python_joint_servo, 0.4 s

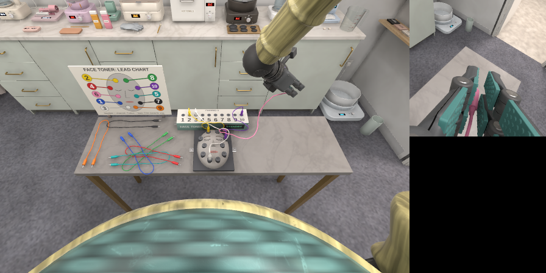R joints 146 7 14 124 -89 -62 -30, 662 -313 369, 28 -72 -63, -93 -36 0, 11. Torso joints 788. Base. Camera 124 0 808, 60 0 -80, 0 -100 0
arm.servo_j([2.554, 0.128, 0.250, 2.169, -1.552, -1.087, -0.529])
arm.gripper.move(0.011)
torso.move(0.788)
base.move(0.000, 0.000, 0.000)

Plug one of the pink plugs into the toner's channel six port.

arm.servo_j([2.638, 0.213, 0.254, 2.021, -1.238, -1.232, -0.698])
arm.gripper.move(0.002)
